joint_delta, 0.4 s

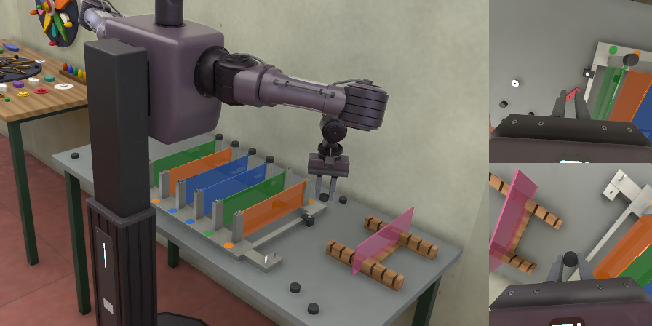R joints 94 77 -113 121 -74 -9 94, 357 -325 156, 0 -1 -100, -63 78 -1, 26. L joints 108 77 -123 116 -75 -3 -48, 385 358 181, 0 0 -100, 9 -100 0, 16. Torso joints 784. Base. Camera -792 -1054 891, 66 61 -44, 69 -72 6

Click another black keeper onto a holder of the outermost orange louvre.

R493302529407502544791474 L500502502501498500500500
